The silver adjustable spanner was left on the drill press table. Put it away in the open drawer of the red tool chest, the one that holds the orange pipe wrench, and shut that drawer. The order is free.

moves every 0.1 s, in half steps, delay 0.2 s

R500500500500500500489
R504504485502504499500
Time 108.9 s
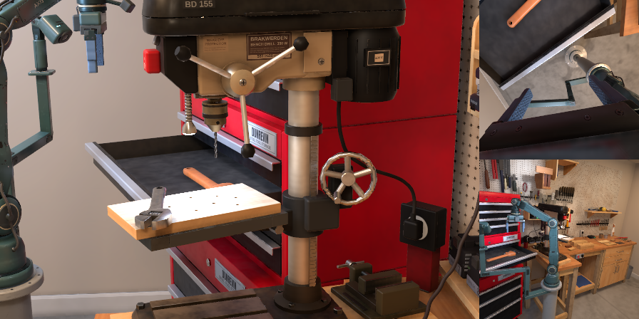C515 R413557691500600500506500400110

R513512464503510497478
R524520433506518493500
R533528410508526492475
R541532387511532489500
R544536379510534487489
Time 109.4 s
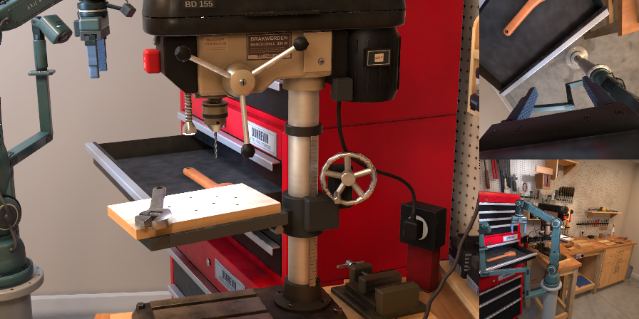C515 R416560682503600503497503400079

R545536376508536483500
R545536376506536482500
R538530390503534486489
R530524411502526488500
R524518429501522491500
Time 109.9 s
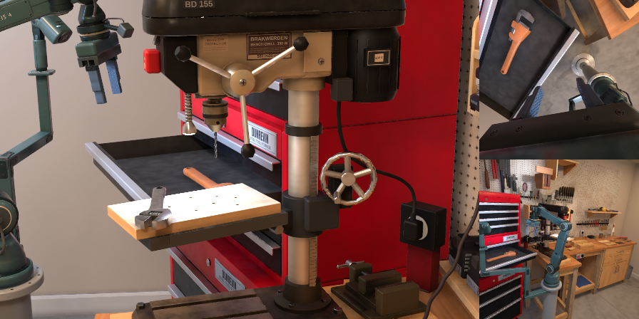C515 R427569653517598507468513406057

R521516432499520492500
R520518430497520493500
R524528409493528490500
R530540383491538489500
R531546363486544488500
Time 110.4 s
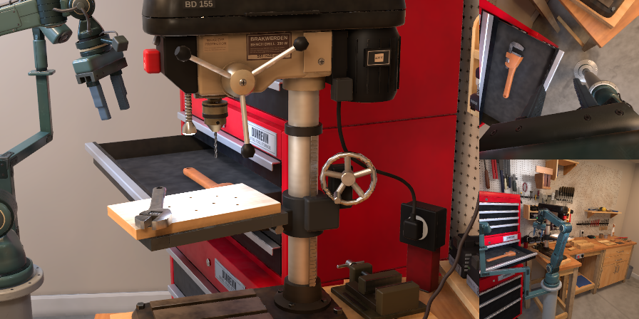C515 R432574636525597503452515413055

R528544357483546490500
R526538356478546494500
R528530357476546495500
R531518354472546495500
R536506354467548494500
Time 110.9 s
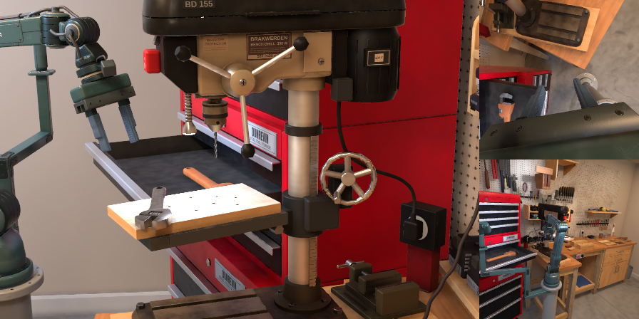C515 R439583602529594481425510435055

R544492359463548494500
R555482364461546495500
R558476377461542495500
R558476392461540495500
R554480414465534493500
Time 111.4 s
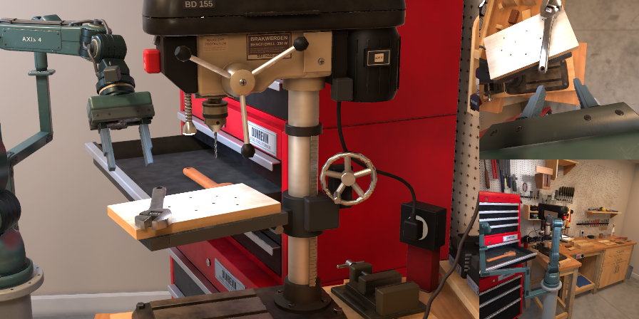C515 R450583567519582446405501468055

R549488431470528495500
R535496450479518496500
R524504464486512497500
R510504478
R506506489
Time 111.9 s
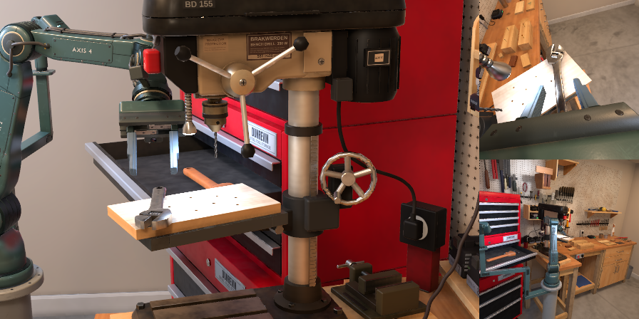C515 R461580549506566425400500491055

R503502497
hold
hold
hold
R502514484
R503530466500502500500
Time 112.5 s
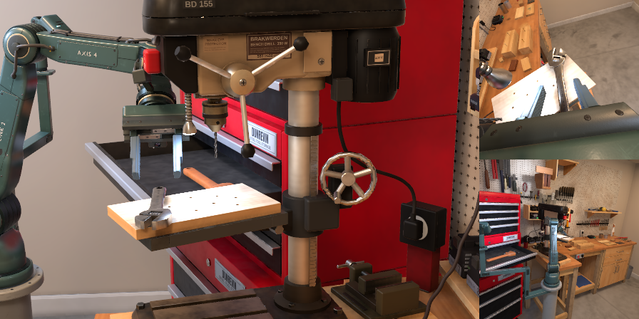C515 R462580547506564424400500493055

R503540455500504500500
R502538458
R500528465500502500500
R501520478
R502510488
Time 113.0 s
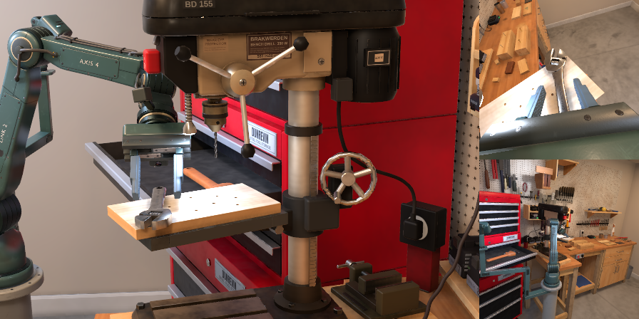C515 R462588538504564423400500495055

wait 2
R500500500500500500460
R500500500500500500460
R500500500500500500460
hold
R500500500500500500460
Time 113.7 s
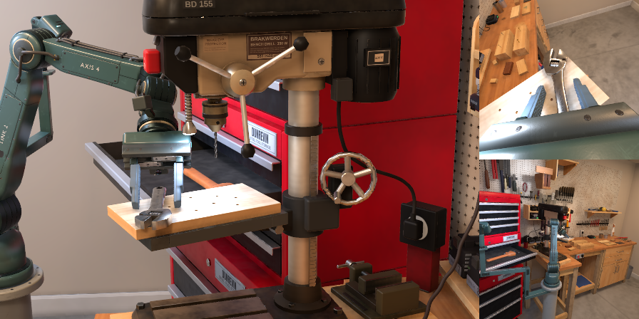C515 R462590536504564424400500495055

R500500500500500500473
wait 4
R498484516
R498470531
R499462538
R500472530
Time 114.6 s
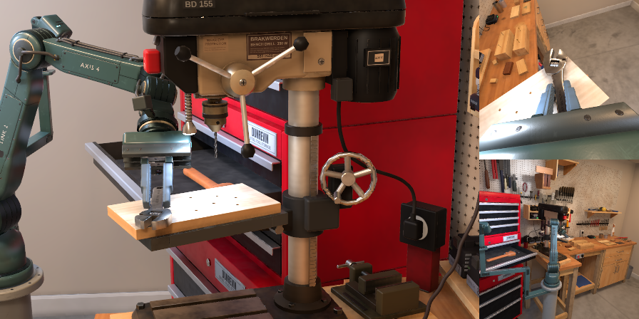C515 R462589537504565424400500495021

R502482519
hold
hold
hold
R492492512498488501500
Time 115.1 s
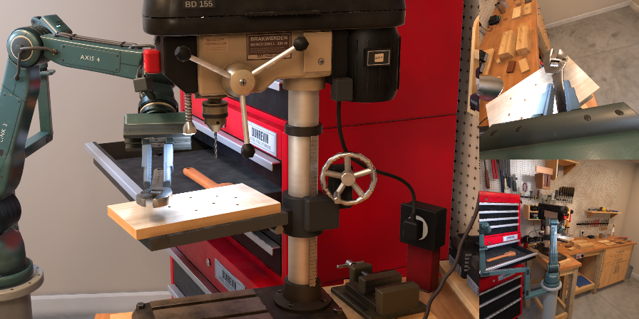C515 R462583543504565424400500495021

R487486530496474502500
R481480552496458502500
R479484568498448501500
R475488585498440501500
R477494595499438503500
R483500603499436503500
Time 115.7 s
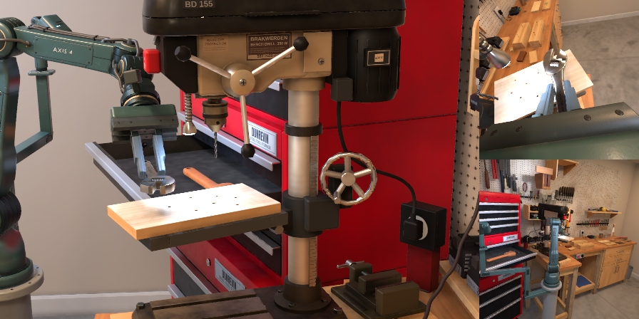C515 R459581552523563426405499470021

R487504608499436503500
R489510611499434503500
R491514612498434505500
R497518614496436506500
R502520617494436507500
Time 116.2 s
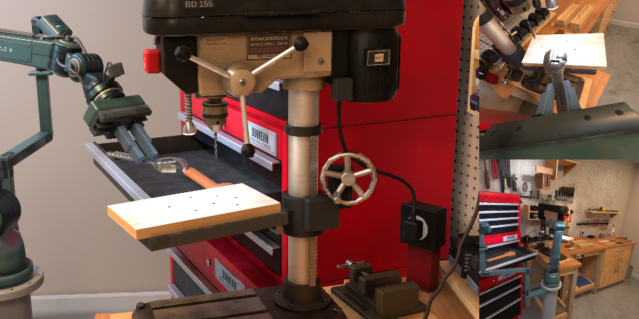C515 R455581578557563448435496424021

R504526616495436509500
R506530615495436509500
R507534614497436508500
R510536615497434508500
R510540615499434509500
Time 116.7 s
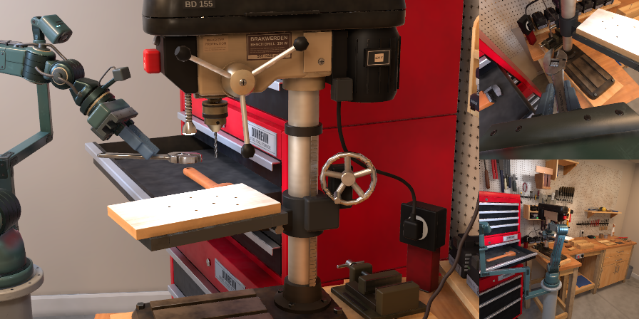C515 R454587606573566482485490402021

R510540615500436511500
R509538612502436510500
R509536612504436509500
R508534610506436508500
R506532606507436506500
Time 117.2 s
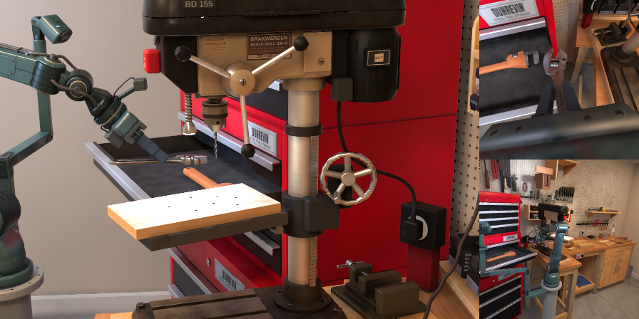C515 R456597635566572521540490409021

R505530602509434505500
R503528599509436505500
R502528597509436505500
R501528593508436503500
R497532590508434503500
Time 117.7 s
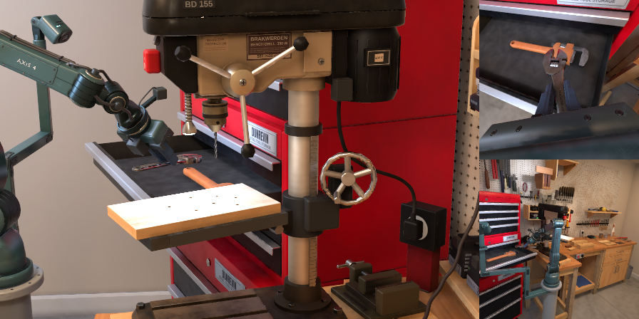C515 R457605662540572556583498444021

R494536587507436501500
R490546585509436501500
R487552582509438501500
R485560572509442501500
R484562564508448499500
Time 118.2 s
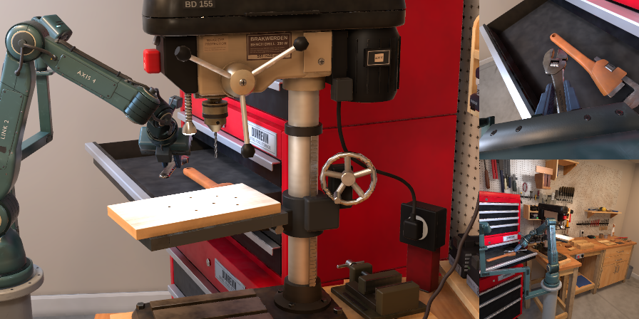C515 R455614684502569573600502496021

R485564548506460499500
R488560533504472498500
R492550517502484499500
R494534507502494499500
R498518501
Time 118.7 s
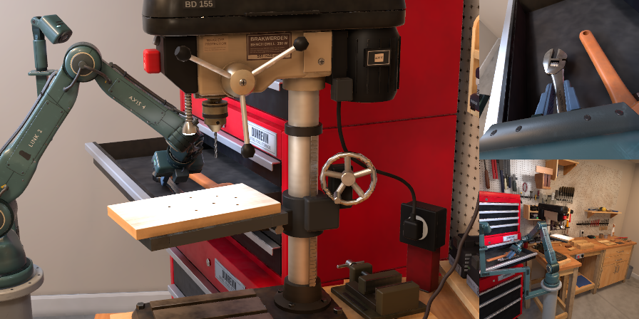C515 R452629699472565571593501537021

hold
hold
R500498500500500500500
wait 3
R500500500500500500522
hold
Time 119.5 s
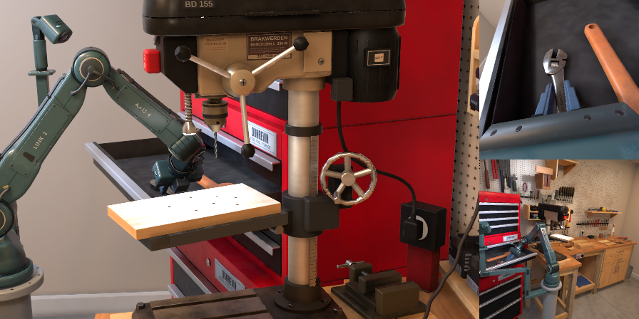C515 R451634700470565570592500539021

hold
hold
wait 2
R500492500500502500500
R497468499498504501500
R492444497494512501500
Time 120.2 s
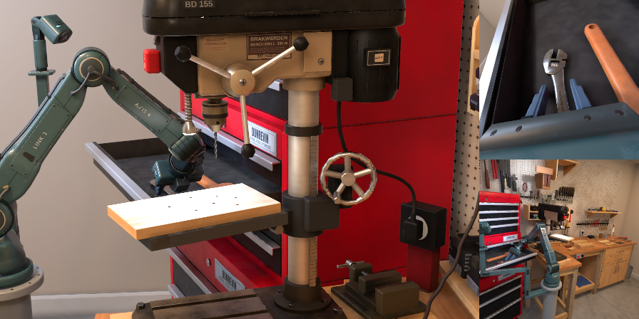C515 R451634700470564570592500539043

R481430495486522502500
R466432491480534504460
R452440484474544505460
R440452478467552505460
R432464473464552507500
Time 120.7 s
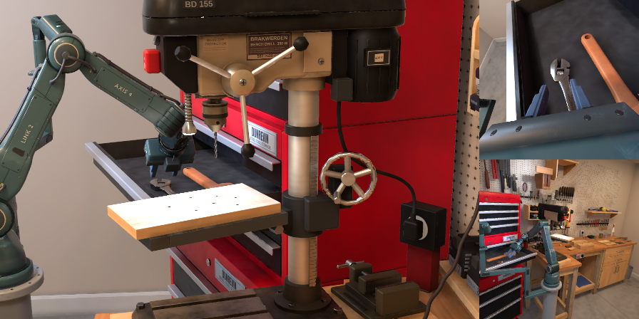C515 R447621699479570568597504526043

R424476469465552509460
R416488466465550509500
R413496465465552510500
R417506464467552510500
R430516464469552509500
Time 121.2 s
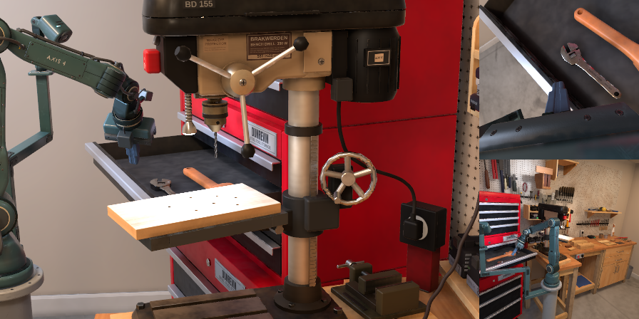C515 R430613692501587549597510479000

R451522473473548507500
R478526483477544503500
R500530496480536500500
R510534502484528498500
R516536506490518498500
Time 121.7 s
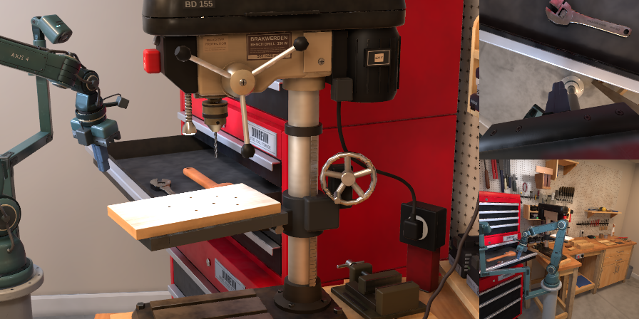C515 R415616685511596524579506438000

R513534505496510500500
R508522503
hold
hold
R513498505
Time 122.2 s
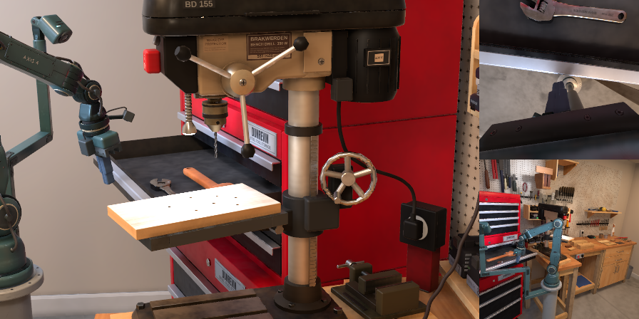C515 R418624686515598514568500427000

R524498511
R535500516
R540500518501500497500
R561502526506504493500
R578502534511506489500
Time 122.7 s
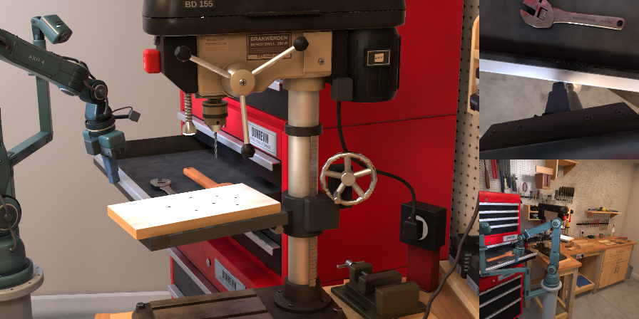C515 R421624687514598514569500427000

R591502540516510480500
R593504541521512474500
R588504538522514471500
R580504535522514471500
R578502534522514471500
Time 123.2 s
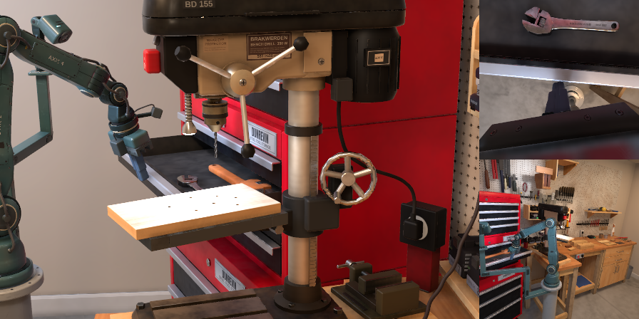C515 R440625695527594522564500423000

R580502535522512471500
R589502540521512472500
R599502543517512473500
R593500541512508482500
R586500537
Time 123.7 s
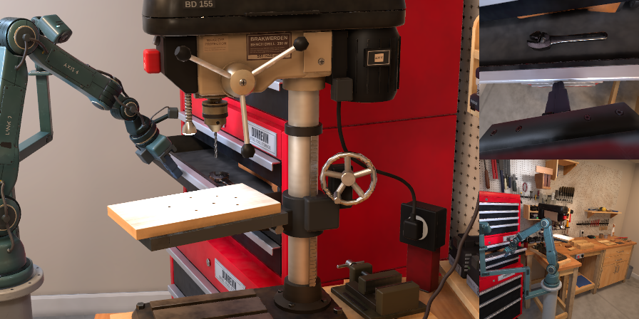C515 R460625704552578534555500416000

R570500531
R559500525499500498500
R540500518
R530500513
R522500510
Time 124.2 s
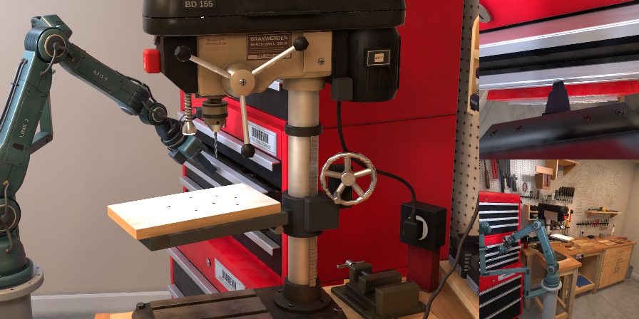C515 R480626713559572536552500414000

R518500507
R510500504
hold
hold
hold
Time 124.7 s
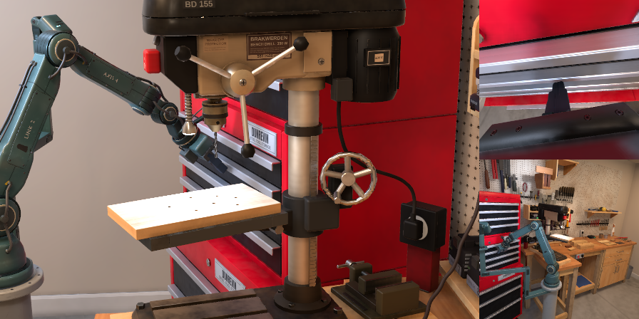C515 R485626715560572535552500414000

R473490488
R444478476500500500540
R424470469500500500540
R423472468500500500540
R435476471500500500540
R449482478501500502540
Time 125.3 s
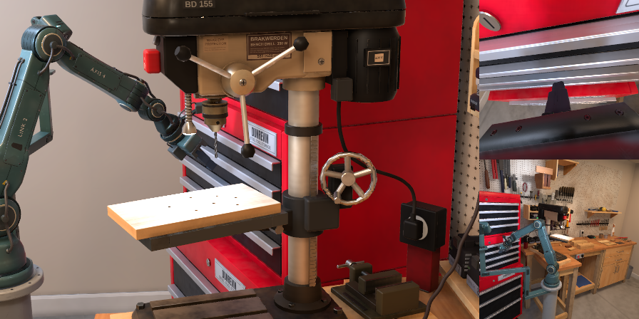C515 R476622711560572536552500414008

R473490488501500502540
R490496496500500500540
R498500501500500500522
hold
hold
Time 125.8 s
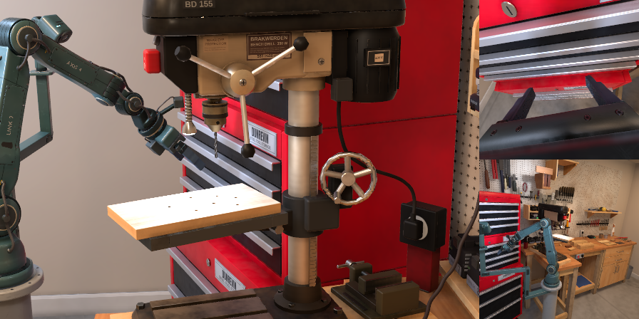C515 R466618707560572536552500414109

hold
hold
hold
hold
hold
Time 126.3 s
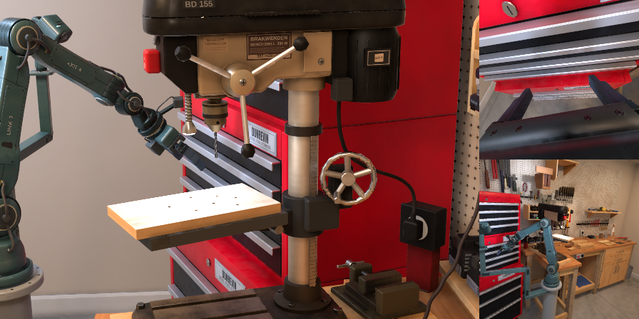C515 R466618707559572536552500414110

hold
hold
hold
hold
hold
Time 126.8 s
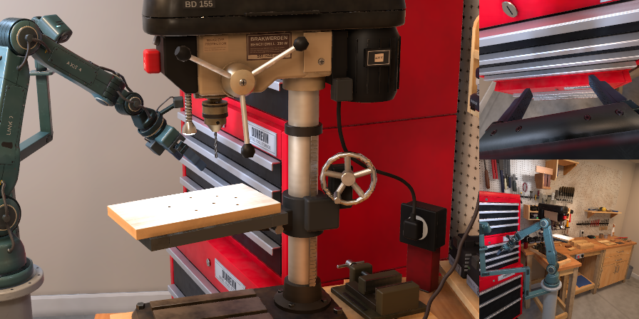C515 R466618707559572536552500414110

done
